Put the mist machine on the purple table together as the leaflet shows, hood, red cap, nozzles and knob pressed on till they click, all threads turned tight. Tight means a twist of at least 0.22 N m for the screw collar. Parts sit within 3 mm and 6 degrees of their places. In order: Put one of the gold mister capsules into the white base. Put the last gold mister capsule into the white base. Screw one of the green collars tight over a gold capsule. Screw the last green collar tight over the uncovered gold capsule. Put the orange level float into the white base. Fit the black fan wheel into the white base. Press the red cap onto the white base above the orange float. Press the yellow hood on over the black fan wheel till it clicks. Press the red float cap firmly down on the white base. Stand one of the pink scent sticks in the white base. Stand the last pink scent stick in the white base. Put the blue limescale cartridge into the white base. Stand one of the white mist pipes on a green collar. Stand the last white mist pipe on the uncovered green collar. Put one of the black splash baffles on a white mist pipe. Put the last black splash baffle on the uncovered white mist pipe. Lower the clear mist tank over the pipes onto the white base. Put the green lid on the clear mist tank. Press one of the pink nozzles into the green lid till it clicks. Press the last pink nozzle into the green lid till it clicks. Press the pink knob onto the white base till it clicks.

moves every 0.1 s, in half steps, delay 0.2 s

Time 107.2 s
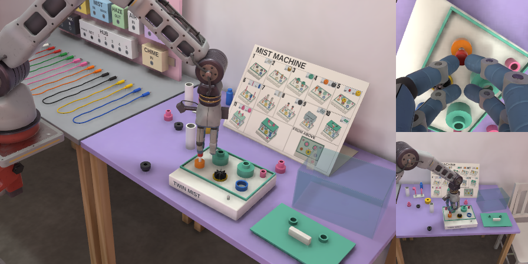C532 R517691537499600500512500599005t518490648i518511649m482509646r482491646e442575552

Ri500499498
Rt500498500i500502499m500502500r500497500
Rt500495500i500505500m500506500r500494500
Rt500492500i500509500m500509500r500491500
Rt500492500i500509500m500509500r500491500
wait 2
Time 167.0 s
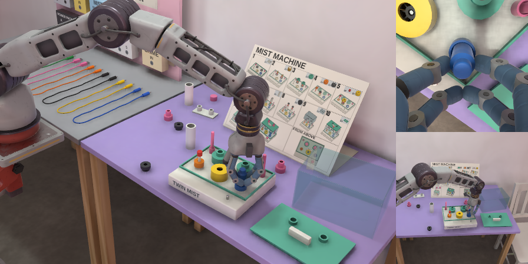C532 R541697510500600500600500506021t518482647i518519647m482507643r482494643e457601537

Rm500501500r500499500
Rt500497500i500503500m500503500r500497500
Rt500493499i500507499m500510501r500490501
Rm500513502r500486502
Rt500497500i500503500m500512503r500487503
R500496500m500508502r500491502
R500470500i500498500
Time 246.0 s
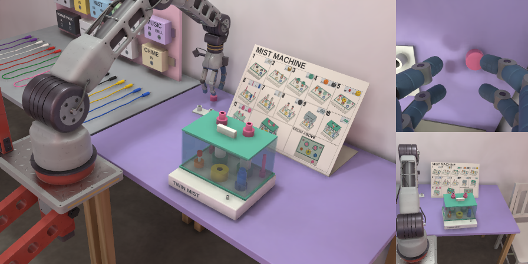C532 R524705660500600499548501588039t518472647i518527647m482527647r482473647e475597594

hold
hold
R500500500
R498502500
R494512496
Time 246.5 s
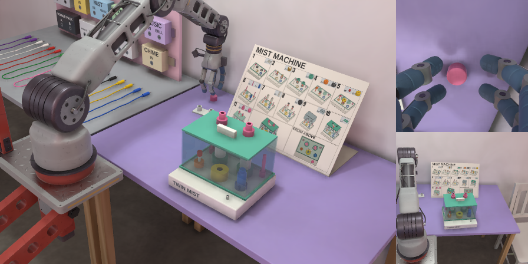C532 R524708666500600500548500588039t518472647i518527647m482527647r482473647e475602597

R492520494500498502500
R492526494
R494528496t500502500i500497500m500497500r500503500
R496524498t500505500i500494500m500495500r500505500
R498518500m500495500r500505500
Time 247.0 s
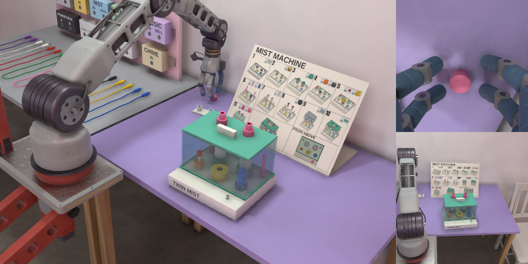C532 R522712665500600500548500588039t518472647i518527647m482527647r482473647e475602597

Rt500505500i500494500m500495500r500505500
Rt500505500i500495500m500495500r500505500
Rt500502499i500497499m500497499r500503499
Rt500504499i500492498m500493498r500508498
Rt500505498i500491496m500490496r500510496
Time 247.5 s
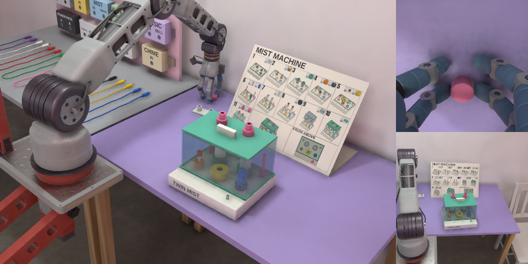C532 R522715665500600500548500588023t518480647i518519647m482521647r482479647e475604598

Ri500492497m500490497r500510497
Rt500504499i500495498m500490497r500510497
R500480498m500490497
R500452494
R492430470500494500500t500495502i500509503m500499500r500501500
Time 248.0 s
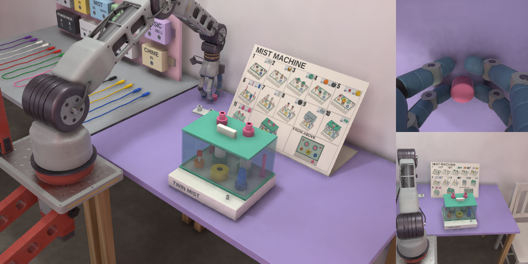C532 R522715665499600500548500588008t518486644i518510643m482520646r482481646e475604598

R485426441498486500500t500495502i500509503m500498500
R479434415498480500500m500497501
R474450401500478500500i500503501r500503500
R472462393500476500500m500496500
R472462389498474502500m500495499r500504500
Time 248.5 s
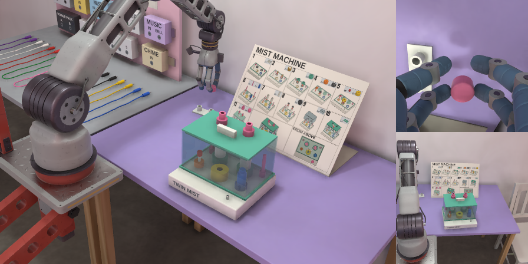C532 R520700654500600500540500592019t518482646i518517646m482521647r482480647e472588590

R474464391498474502500r500505499
R474464389498476500500
R474464391498476500500m500495498r500506498
R476462391498476502500
R478462391500476502500m500494498r500506498
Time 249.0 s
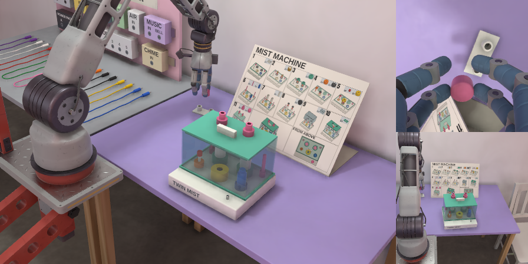C532 R512690624500600500518500598021t518482646i518518646m482520648r482480647e465568572

R480462389500476500500r500506498
R486464389498474500500r500507498
R490464388498474500500m500493497
R494462388498476502500
R496462388498476500500r500508498
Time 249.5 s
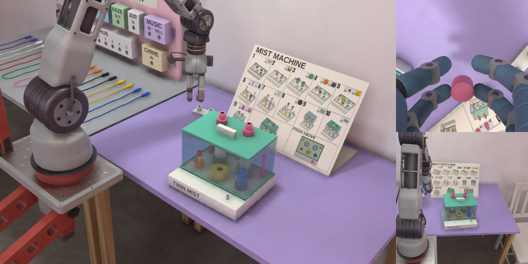C532 R507680596500600500495500600021t518482646i518518646m482520647r482480647e456554552

R502462390498476500500m500492498
R504462390498476500500
R510462389498476502500
R512464389498476500500r500509497
R518464389498476500500m500491497
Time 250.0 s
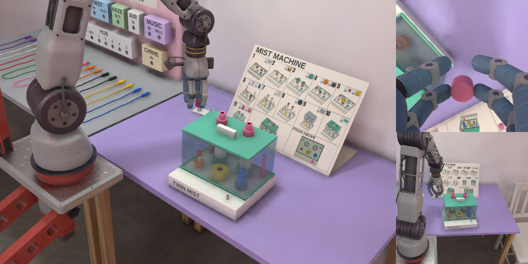C532 R507671568500600500474500597021t518482646i518518646m482520647r482480647e445547535

R520462391498476500500
R526462392498474500500r500509497
R528462392498474500500m500490497r500510497
R532464392498476500500
R534464392500476500500
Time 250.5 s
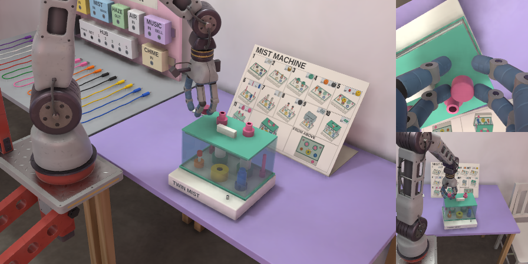C532 R512661540500600500454500589021t518482646i518518646m482520647r482480647e437544524

R534464390500476500500m500489497
R534464390498476500500r500511496
R534478392498476500500
R536498394498476500500
R533536416498480500500m500488496
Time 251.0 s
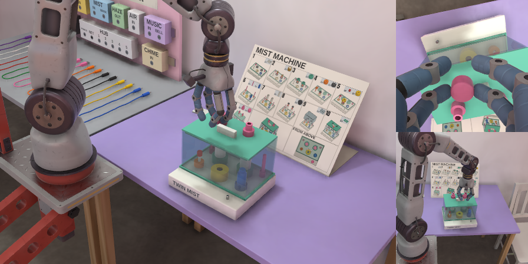C532 R520652512500600500436500577021t518482646i518518646m482520647r482481647e437544519

R527576446498486500500r500511496
R519606479498492500500
R514616497
R511616509m500487496r500512496
R509616512
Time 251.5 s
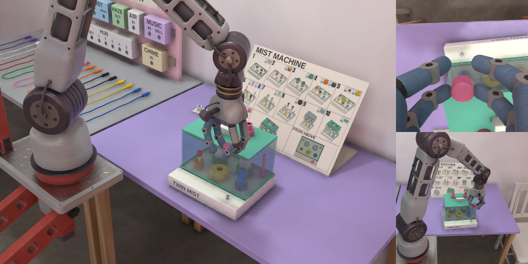C532 R527668497499600500426500568021t518482646i518518646m482520647r482481647e451548513

R507600512
R504578508
R502546506m500486495
R502520502
Rr500513496
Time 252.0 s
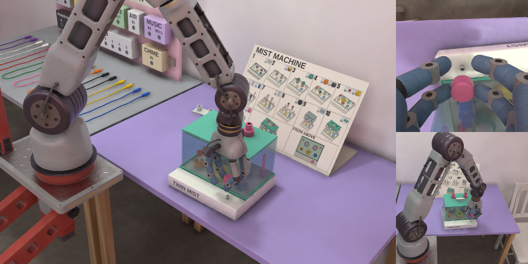C532 R529693499499600500426500568021t518482646i518518646m482520647r482481647e470556510

Rm500486495
hold
R498504500m500485495
R498516498
R498528498r500514495
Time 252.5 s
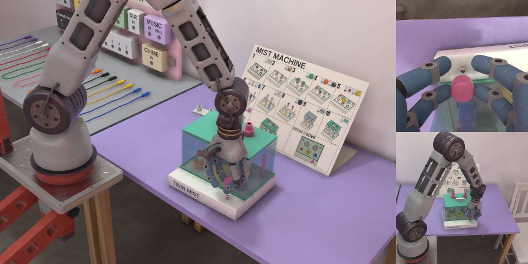C532 R529694500500600499426500568021t518482646i518518646m482519647r482481647e471557510

R498532498
R498528500
R500522500r500515495
R500516500
R500512500m500485494
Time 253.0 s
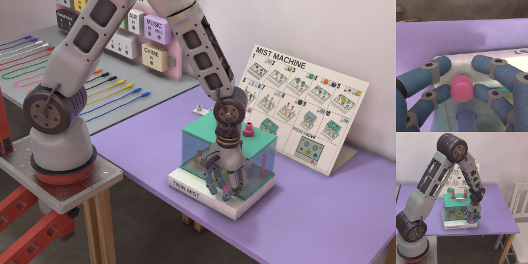C532 R528700499500600499426500568021t518482646i518518646m482519647r482481647e475559509

R500510500
R500510500m500484494
R500510500r500516494
R500510500
R500510500
